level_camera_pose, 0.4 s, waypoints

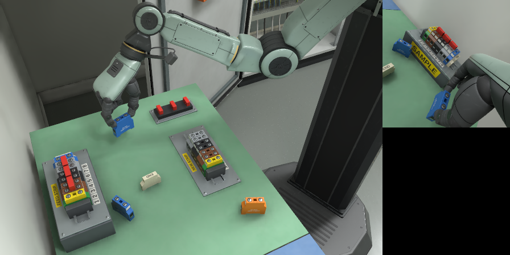R -182 672 691, -1 100 0, -74 0 -68, 22, tips 19 28 148, 20 85 149, 8 54 76, -13 52 67. Base. Camera 794, 0 72 70, 100 0 0
R454668423499600500426500432022t500500500i500500500m500500500r500500500 B500500500

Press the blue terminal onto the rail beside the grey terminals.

R494668426500600500411500454007t502526493i503474493m500499500
